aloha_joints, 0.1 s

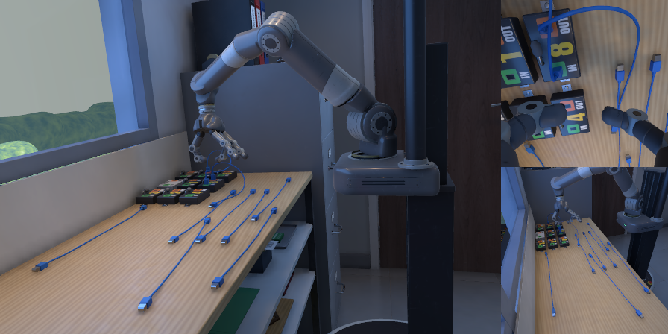R joints -31 40 -55 92 -113 -88 1, 624 -27 118, -4 15 -99, -99 16 7, 39, tips 0 -32 158, 30 124 157, 0 30 160, -30 124 157. Torso joints 709. Base. Camera -11 1330 378, 33 -92 -19, -94 -32 -9
[-0.543, 0.703, -0.961, 1.598, -1.975, -1.531, 0.019, 0.26, 0.000, -0.032, 0.158, 0.030, 0.124, 0.157, 0.000, 0.030, 0.160, -0.030, 0.124, 0.157, 0.709, 0.000, 0.000, 0.000]

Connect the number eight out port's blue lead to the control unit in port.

[-0.633, 0.638, -0.971, 1.705, -1.956, -1.476, 0.101, 0.26, 0.000, -0.032, 0.158, 0.030, 0.125, 0.157, 0.000, 0.030, 0.160, -0.030, 0.124, 0.157, 0.709, 0.000, 0.000, 0.000]
